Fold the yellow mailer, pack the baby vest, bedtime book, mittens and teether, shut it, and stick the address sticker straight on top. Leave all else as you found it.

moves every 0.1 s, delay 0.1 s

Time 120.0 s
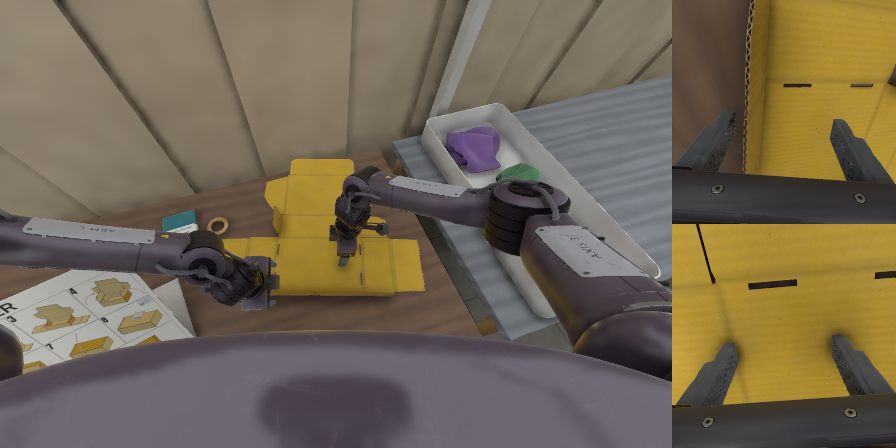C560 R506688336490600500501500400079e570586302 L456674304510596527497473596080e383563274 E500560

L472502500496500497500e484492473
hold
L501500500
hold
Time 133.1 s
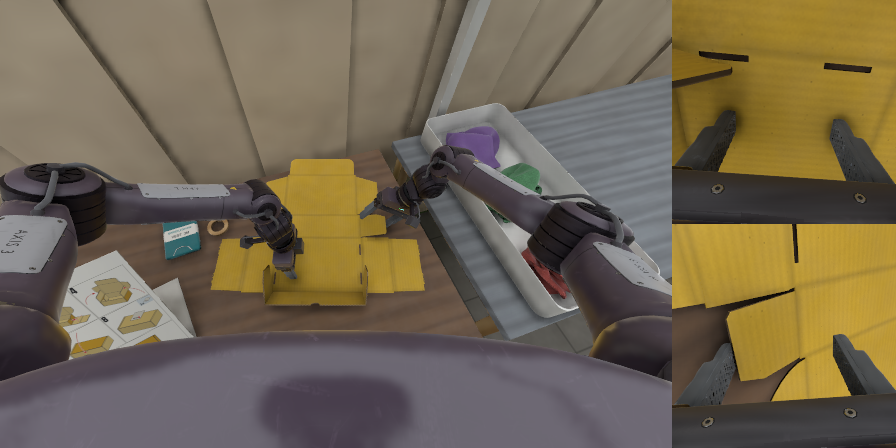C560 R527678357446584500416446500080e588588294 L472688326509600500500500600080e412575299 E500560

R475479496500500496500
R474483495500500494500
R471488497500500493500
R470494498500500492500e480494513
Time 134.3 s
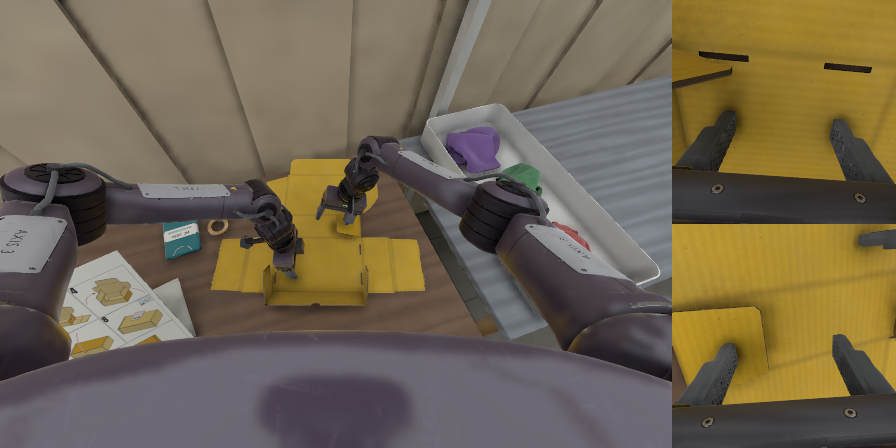C560 R498682357468595500405468500080e560587302 L472688326510600500500500600080e413575299 E500560

R499510501
R500506501501500499500
R500503501501500499500
R501499500500500499500
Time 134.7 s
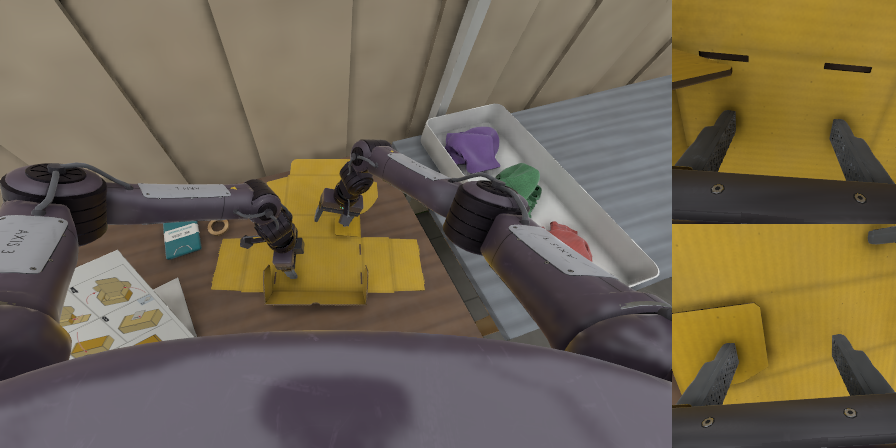C560 R497683358471596500404471500079e556587303 L472689327510600500500500600080e413575299 E500560

R504491500500500498500
R508483499500500497500
R514481498500500493500
R519482496500500489500
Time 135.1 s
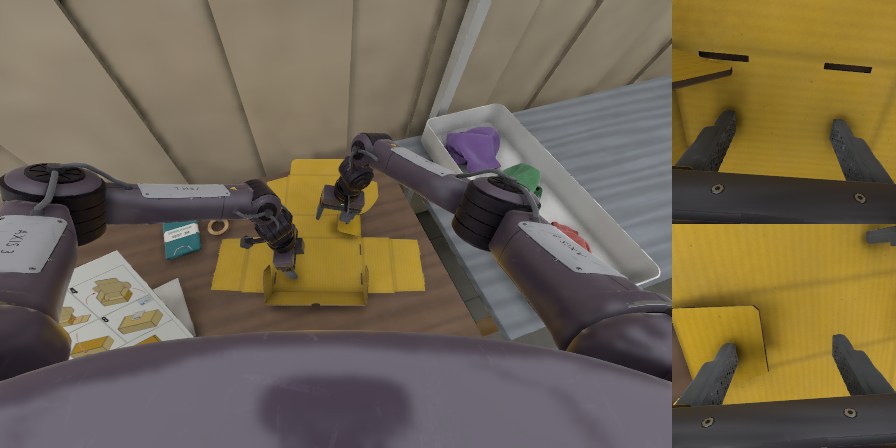C560 R501677357477597500403477500080e560584304 L472688326509600500500500600080e412575299 E500560

R522487497500500488500
R523493498500500489500
R516496500500500493500
hold
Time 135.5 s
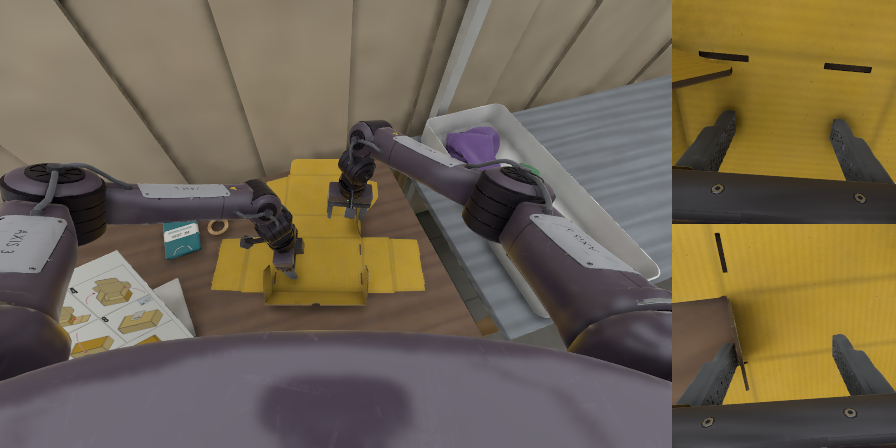C560 R509673357492600501400492500080e562582305 L472688326510600500500500600080e412575299 E500560

R501500500499499499500
hold
R500501500500500500500
hold
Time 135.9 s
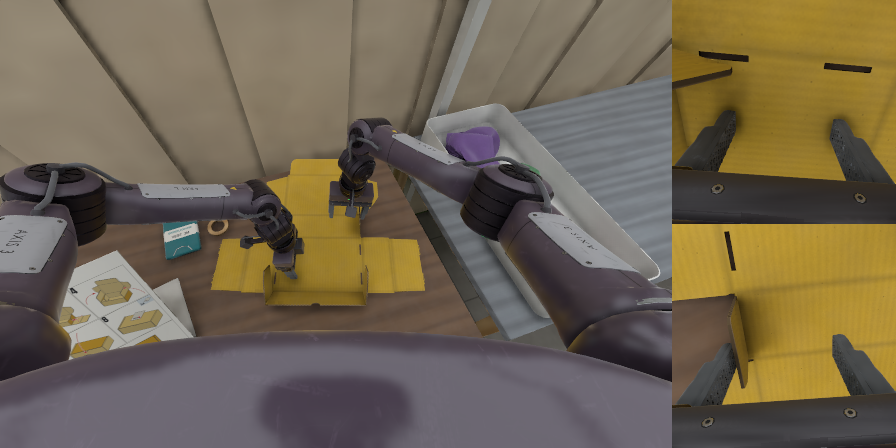C560 R509673357493600500400493500080e561581305 L472688326510600500500500600080e413575299 E500560

hold
R503501500500500500460
R505501501501500499460
R508502503502500499460
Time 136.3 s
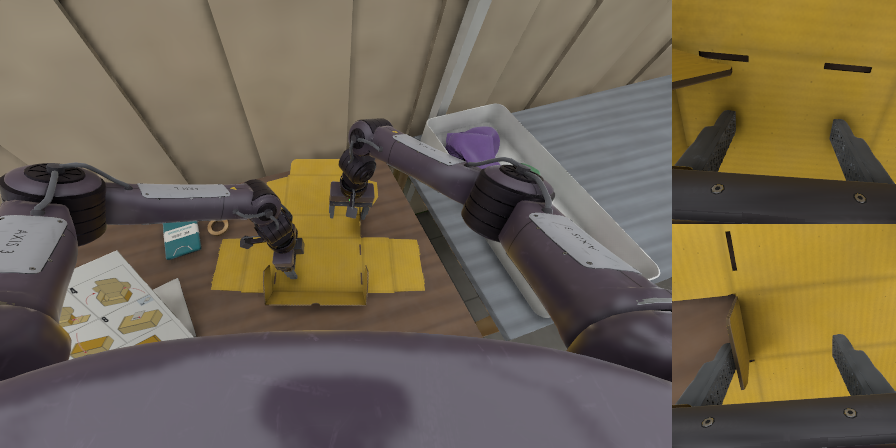C560 R510673357494600501400494500080e562582305 L472688326510600500500500600080e412575299 E500560

R511503504502500498500
R514503504503500498500
R515503505504500497460
R515503505503500497460
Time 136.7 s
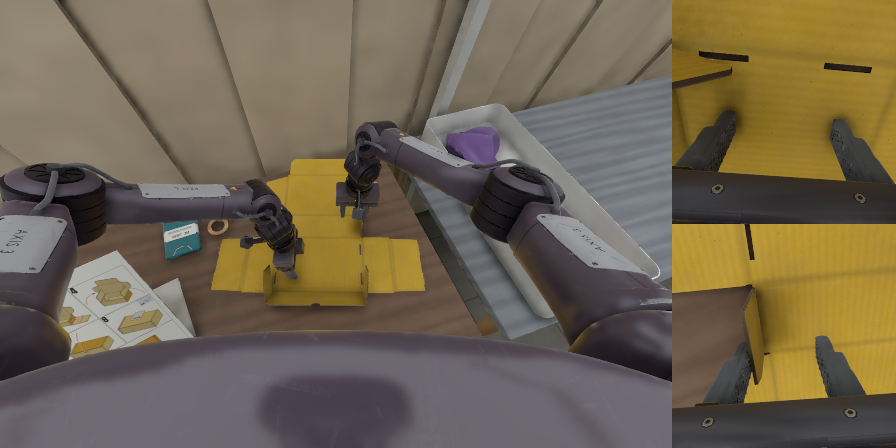C560 R516675359497600506400497500037e566582304 L472688326509600500500500600080e412575299 E500560

R512503504502500498462e505497501
R509502503502501499500
R505501502502500499500
R501501502501500500500
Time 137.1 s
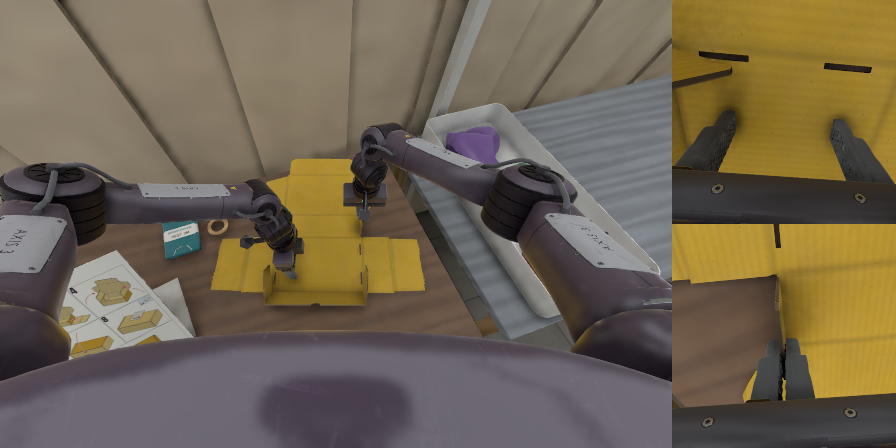C560 R520675360500600508400500500002e568581305 L472688326509600500500500600080e412575299 E500560

hold
hold
R500498498
R500495493
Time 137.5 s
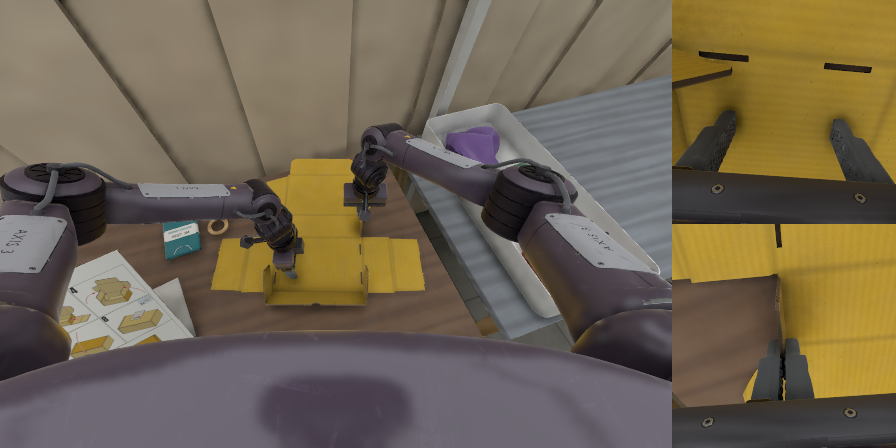C560 R521675360500600509400500500002e570581304 L472688326510600500500500600080e412575299 E500560

R500491485501500500500
R500489478502500500500
R499491474505500500500
R498494472508499500500
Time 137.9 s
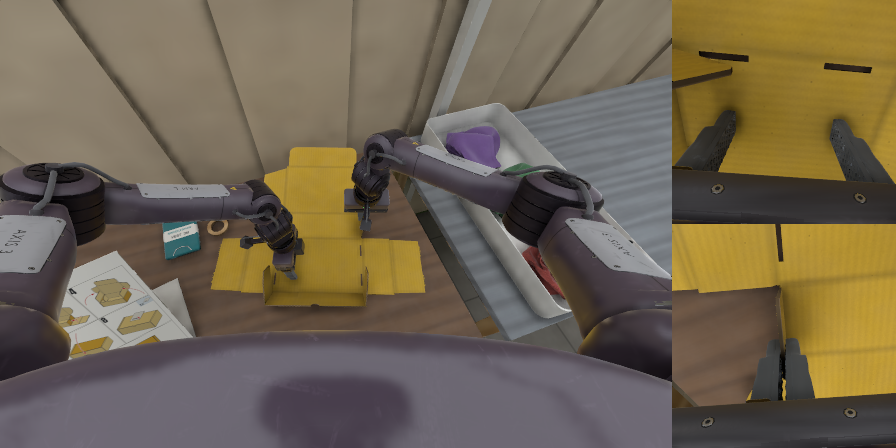C560 R521672352501599517400501501003e579582301 L472688325509600500501500600080e412575298 E500560

R498498471509498500500
R498503471510498500500
R498508470510498500500e518505487
R497513471509498500500e514505489
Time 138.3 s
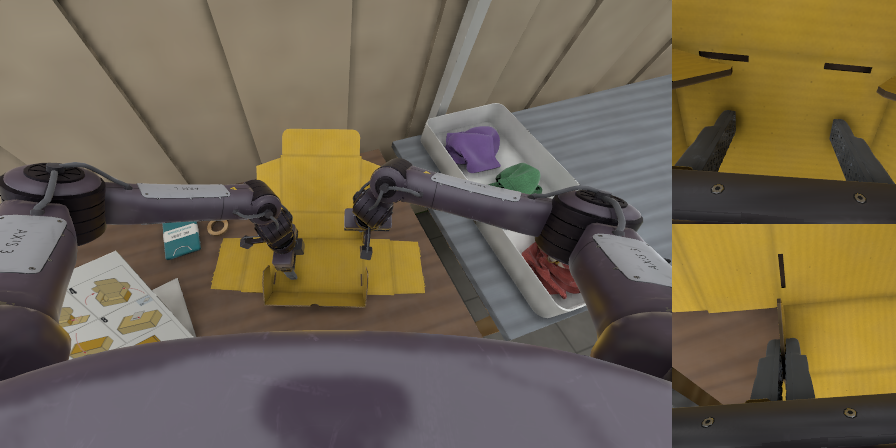C560 R521671342501593536400500501003e590585295 L472689326510600500501500600080e412575299 E500560

R498517474508499500500
R498519478507498500500 L499515496
R498518483505498500500 L500509497
R499516488503499501500 L499501497
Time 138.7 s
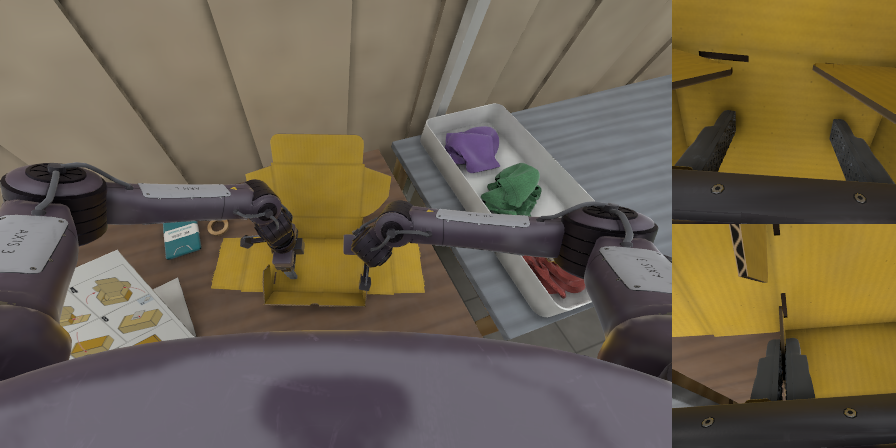C560 R520676334501587549400500501003e594587292 L472688326510600500501500600080e412575299 E500560

R499512493502498501500 L499492492500499496500
R499509496501498500500 L498483485500499493500
R500507497 L496481482500499489500
L494485479500500486500
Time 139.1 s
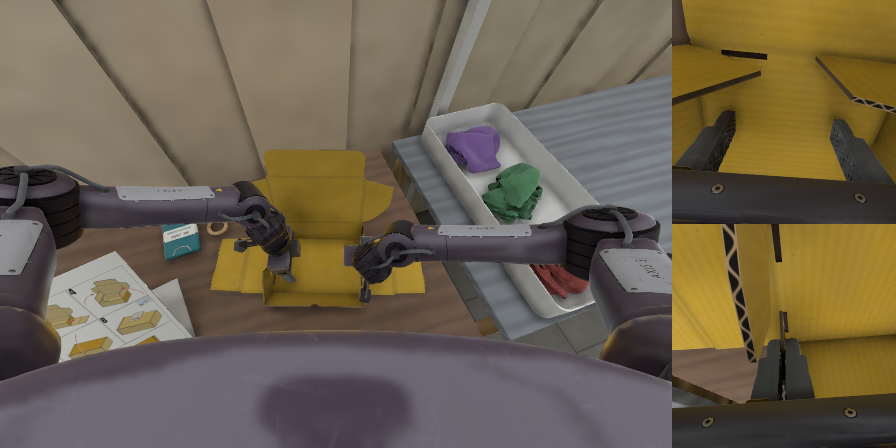C560 R520678331500585552400500500002e595586291 L471683320519598500500500600080e402572293 E500560

L493493482500500485500
L494501487500500486500
L497507494500500489500
L499511499500500492500
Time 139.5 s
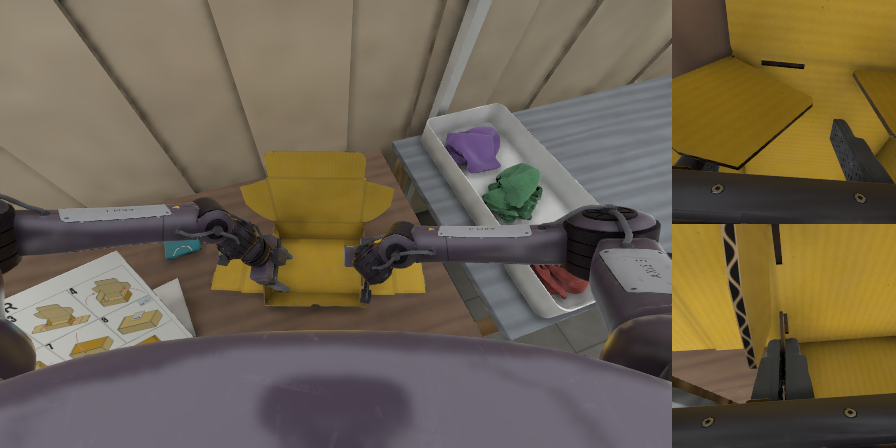C560 R521678331501585552400500501002e595586291 L469682314539592500500500600080e392572283 E500560

L500511506500500495500
L500513510500500497500
L502513512500500497500e510506508
L503512512500500497500
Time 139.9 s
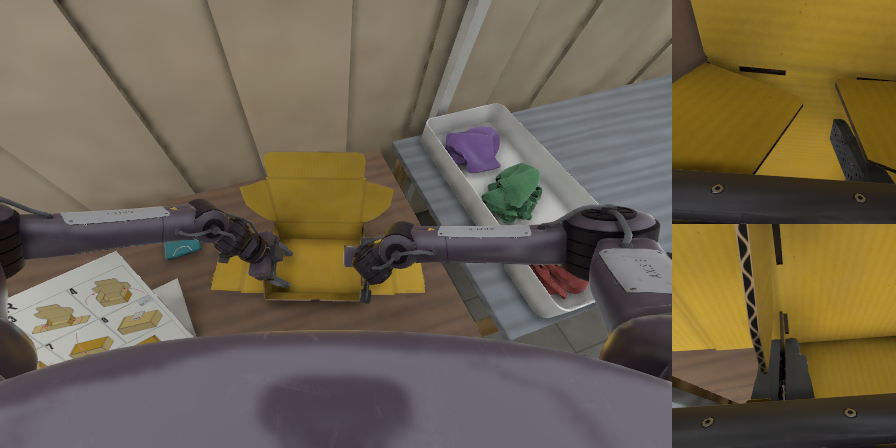C560 R521679331500585552400500500002e595586291 L469684320543590499500501600080e394573285 E500560

L503511512501500496500
L504510511
L504510510502499497500
L504513511501499496500
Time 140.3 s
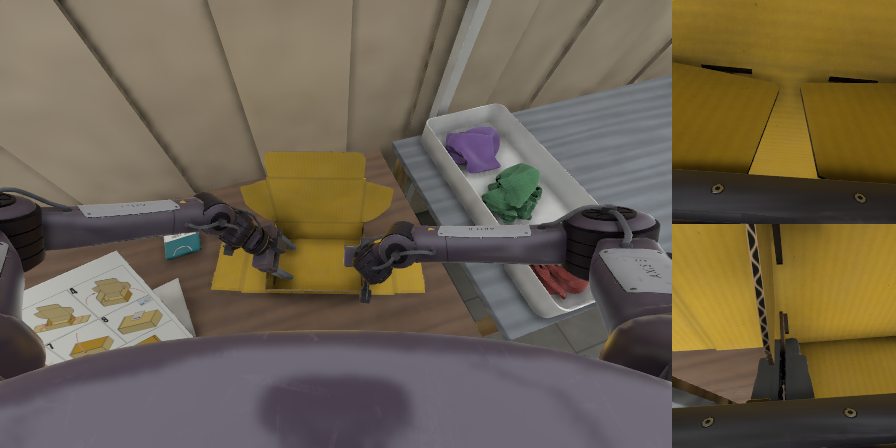C560 R521679332500585552400500500002e595586292 L471686326546589500500500600080e397575288 E500560

L502517508
L501520505
L500520501
hold
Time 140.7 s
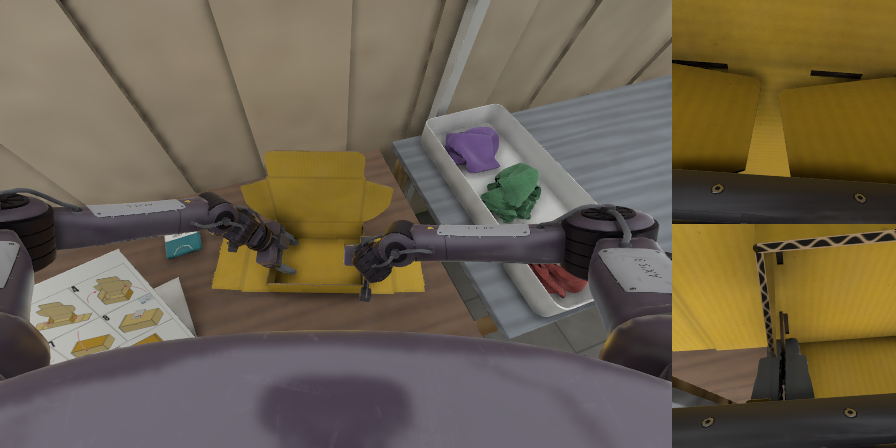C560 R520679333500585552400500500002e594586293 L472687330547588503500496600080e398576290 E500560

hold
L498518497496500496500
hold
hold
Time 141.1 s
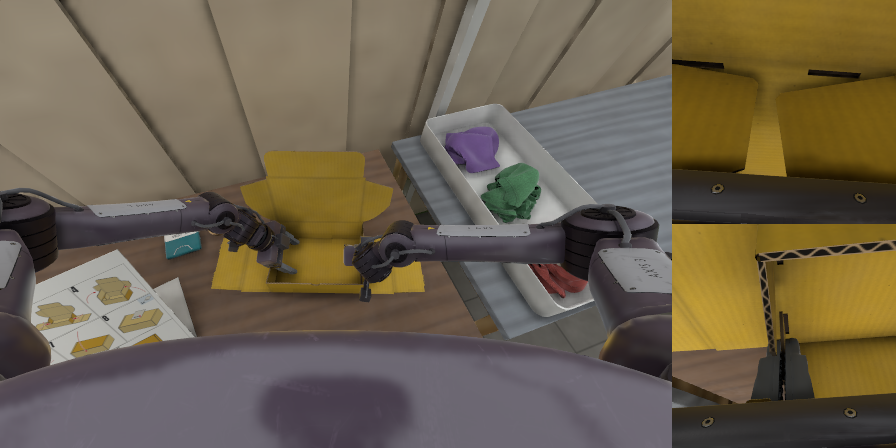C560 R520679333500585552400500500002e594586293 L472687330547588503500497600080e398576290 E500560

R499505499498500500523
hold
hold
hold
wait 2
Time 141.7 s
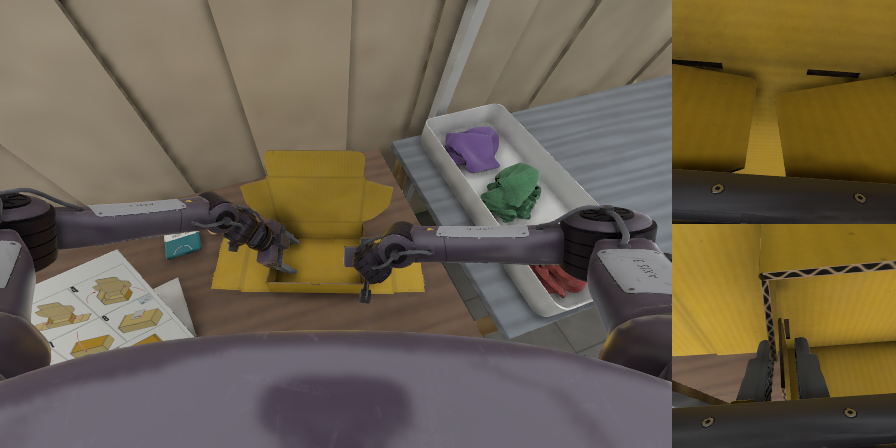C560 R520680332500586551400500500025e594587293 L472687330547588503500497600081e398576290 E500560

hold
hold
R499499501
R499494501
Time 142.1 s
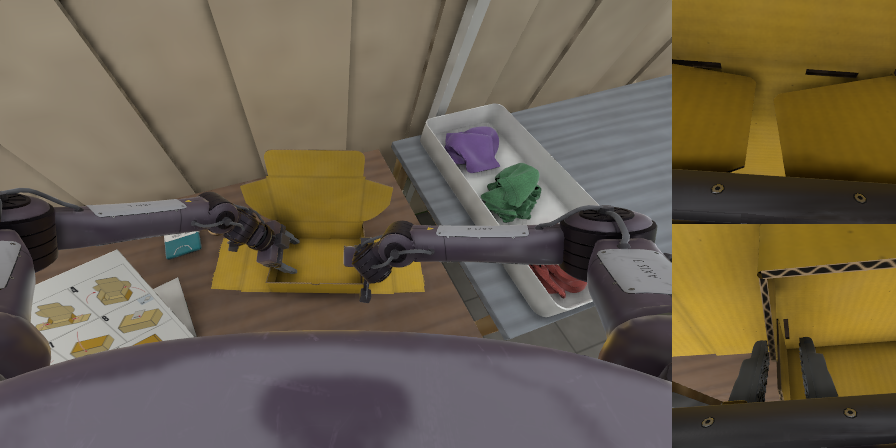C560 R520680332500586551400500500025e594587292 L472687330547588503500496600081e398576290 E500560

R499487500
R503473494495500500500e509500494
R509459488490500500500e511499493
R524461488486500500500
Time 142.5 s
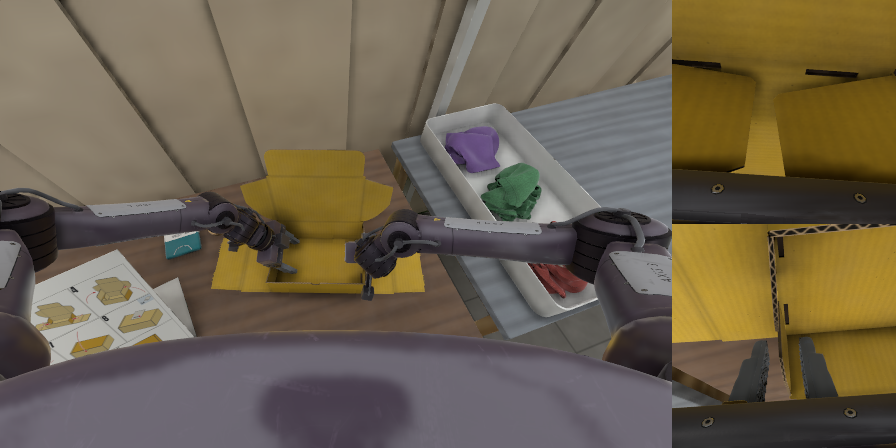C560 R522667329499589545400499500025e598586290 L472687330547588503500496600081e398576290 E500560

R539472491484501500500
R549488495484501500500
R554501498485500501500
R555508500486500502500
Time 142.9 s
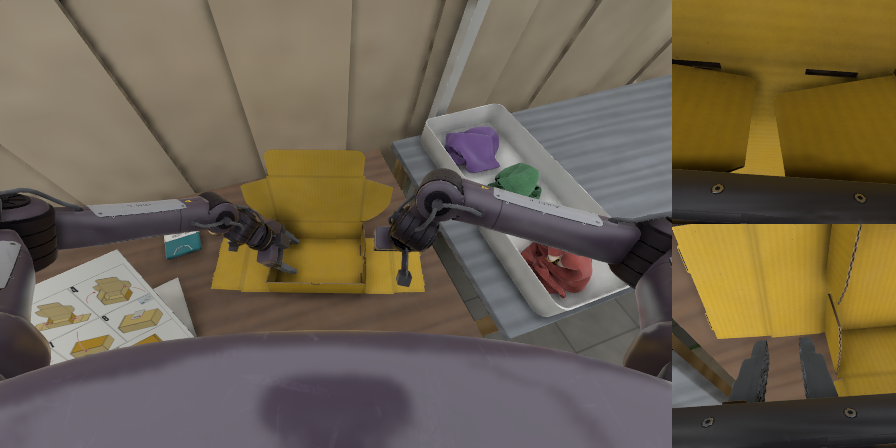C560 R542661326498597523400498500025e611579283 L472687330547588503500496600081e398576289 E500560

R553512501486500501500
R546524501487500501500
R537536501490500501500e504500494
R527536500493500500500
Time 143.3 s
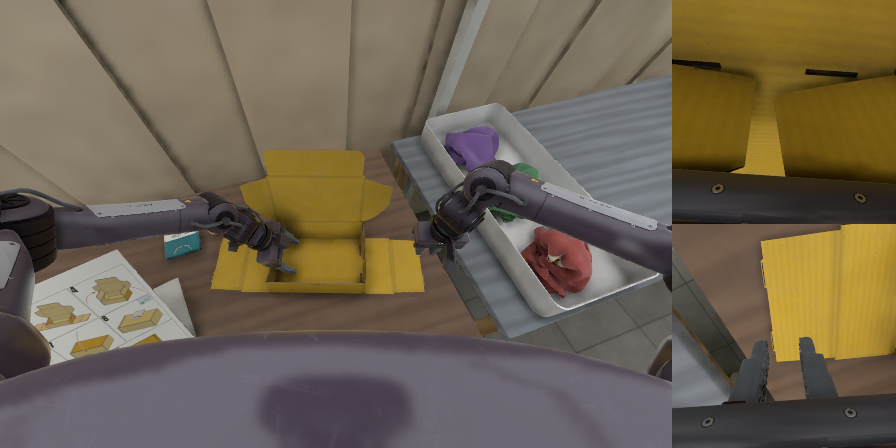C560 R563671326496600504400496501025e617576276 L472687330547588503500496600081e398576289 E500560

R517527501495500499500
R507515500
hold
R499500501
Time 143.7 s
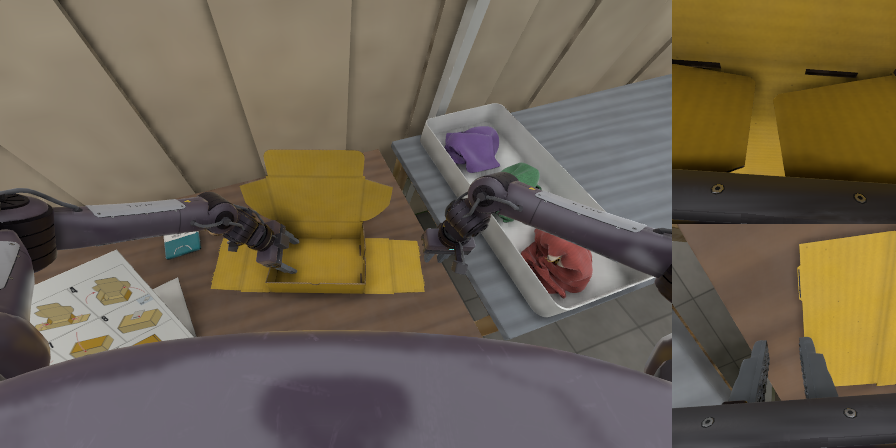C560 R568679325496600500400496501025e615578277 L472687330547588503500496600081e398576289 E500560

R499500501
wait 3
R498501502
hold
R498500501
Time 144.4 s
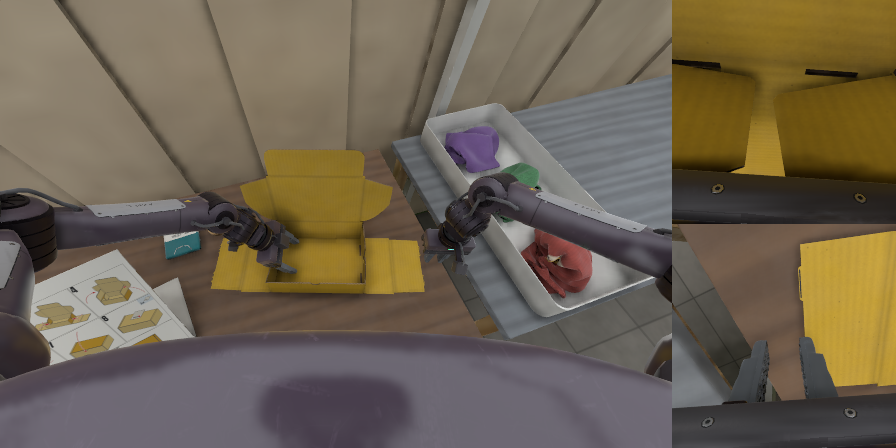C560 R568679326497600500400497501025e615578277 L472687330547588503500496600081e398576289 E500560

hold
hold
R498514501500500498475
R497527501500500497500
R497526501
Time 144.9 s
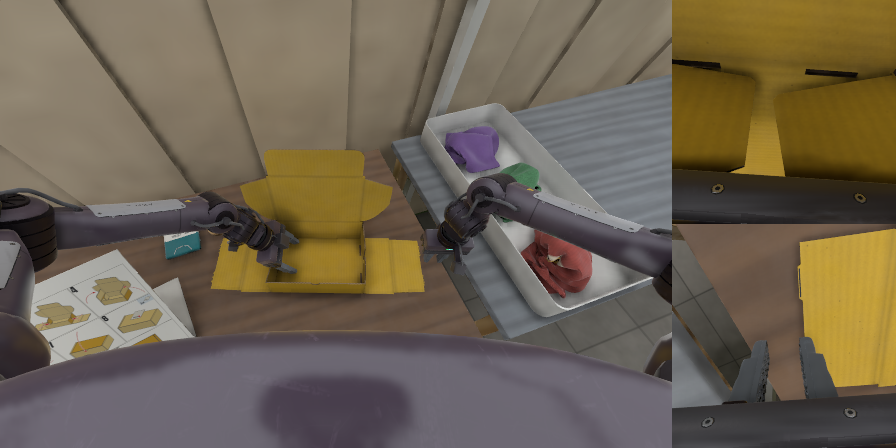C560 R568683326498600500400498501025e613581278 L472687330547588503500496600081e398576289 E500560

R497518501500500499500
R496510500
R494505500
R490504501
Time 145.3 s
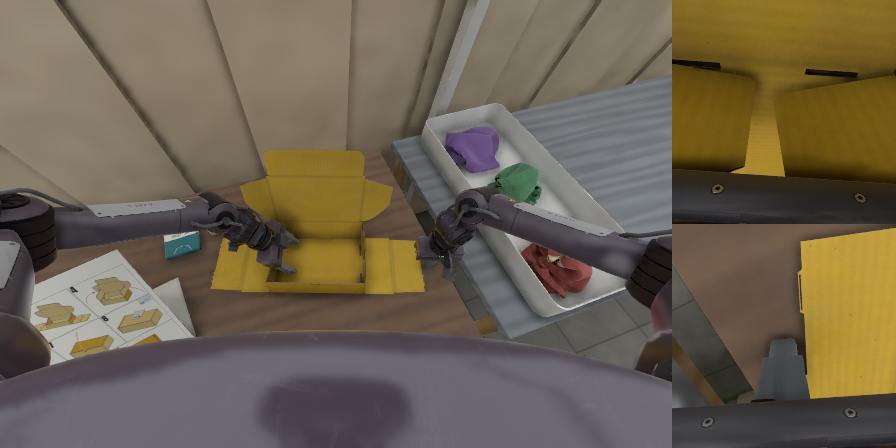C560 R567689326500600500400500501000e611583279 L472687330547588503500496600081e398576290 E500560

R485503500
R484502500
R489499501
R492491501
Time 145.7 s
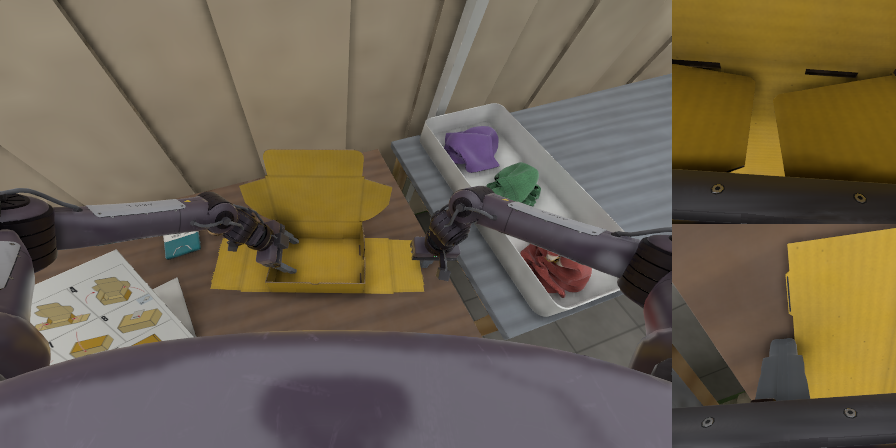C560 R565689326501600500400501501000e609584280 L472687330547588503500496600081e398576289 E500560

R490482501
R486477501
R482476501
R478481501e497495507
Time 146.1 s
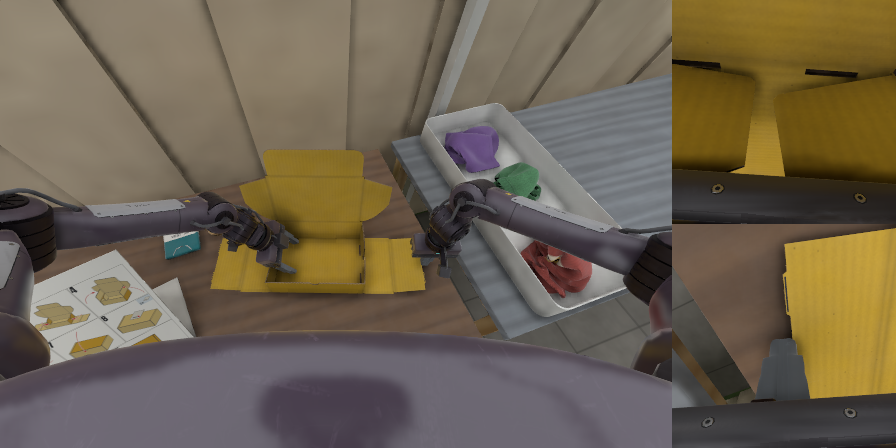C560 R562682326501600500400501501000e610582280 L471687330547588503500496600081e397576289 E500560

R474487501e494498509
R469489501
R465489501
R466487501500499506500
